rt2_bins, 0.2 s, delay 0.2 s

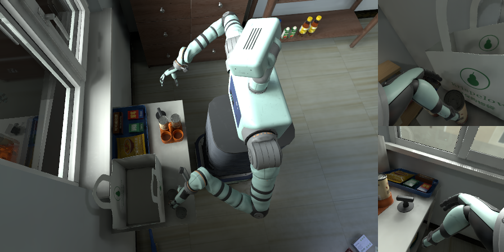R 361 -328 110, 8 49 -87, 99 -15 0, 75, tips 12 -4 105, 18 83 106, 3 83 106. L 398 307 159, 37 -22 -90, -51 -86 0, 75, tips 12 4 105, 18 -82 106, 3 -83 105. Base. Camera 341 417 1277, -5 -37 -93, -99 13 0

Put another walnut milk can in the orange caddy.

0 128 128 128 128 128 128 16 128 128 128 128 128 128 128 128 128 132 125 111 128 126 130 18 128 128 128 128 128 128 128 128 128 128 128 128
